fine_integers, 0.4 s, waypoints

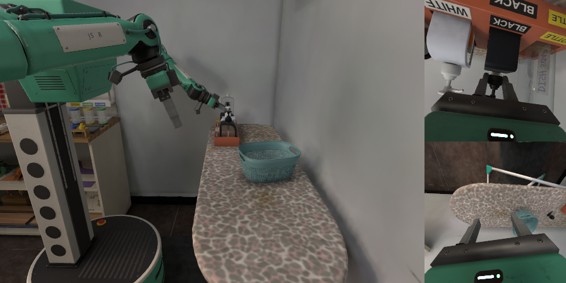R 461 -297 1005, 33 8 -94, -25 97 0, 71. L 612 478 843, 86 7 -51, -7 100 0, 31. Base. Camera 579 -910 1170, -4 94 -35, 100 4 -1
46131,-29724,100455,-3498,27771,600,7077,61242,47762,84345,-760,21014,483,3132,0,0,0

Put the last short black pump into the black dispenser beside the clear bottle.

46136,-29796,100430,-3495,27766,618,7077,61241,47752,83789,-772,21076,478,2242,1,10,4
